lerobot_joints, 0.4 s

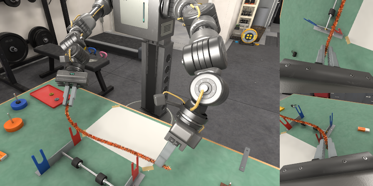R joints 70 -14 -69 46 -24 -31 -119, 732 220 946, 67 54 -51, 68 -72 12, 10. L joints 95 44 -120 27 -46 41 -164, 710 611 947, 51 -20 -84, -85 -27 -46, 10. Torso joints 691. Camera 959 753 1340, -63 -54 -56, -65 76 0
{"right_j1.pos": 70.2, "right_j2.pos": -14.4, "right_j3.pos": -68.8, "right_j4.pos": 46.1, "right_j5.pos": -24.4, "right_j6.pos": -30.8, "right_j7.pos": -119.3, "right_grip.pos": 9, "left_j1.pos": 95.4, "left_j2.pos": 44.4, "left_j3.pos": -120.2, "left_j4.pos": 26.8, "left_j5.pos": -45.6, "left_j6.pos": 41.3, "left_j7.pos": -163.9, "left_grip.pos": 9, "t1.pos": 691.0}

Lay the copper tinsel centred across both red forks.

{"right_j1.pos": 69.9, "right_j2.pos": -14.6, "right_j3.pos": -69.6, "right_j4.pos": 45.4, "right_j5.pos": -23.1, "right_j6.pos": -30.3, "right_j7.pos": -120.0, "right_grip.pos": 0, "left_j1.pos": 94.1, "left_j2.pos": 43.2, "left_j3.pos": -121.6, "left_j4.pos": 24.5, "left_j5.pos": -43.0, "left_j6.pos": 43.2, "left_j7.pos": -162.2, "left_grip.pos": 0, "t1.pos": 691.6}
